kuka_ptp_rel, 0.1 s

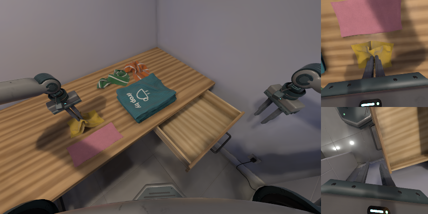R joints 68 84 -78 113 -95 82 -71, 452 -527 948, 0 1 -100, 99 17 0, 40. L joints 86 65 -108 103 83 -70 -103, 546 440 872, 0 0 -100, -62 79 0, 7. Torso joints 762. Base. Head -3 52. Camera 129 -4 1480, 61 -3 -79, -5 -100 0

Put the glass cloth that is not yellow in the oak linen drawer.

L: PTP_REL {A1 0.39, A2 0.19, A3 0.21, A4 0.29, A5 0.22, A6 -0.53, A7 0.01}
L: GRIP(5.5)
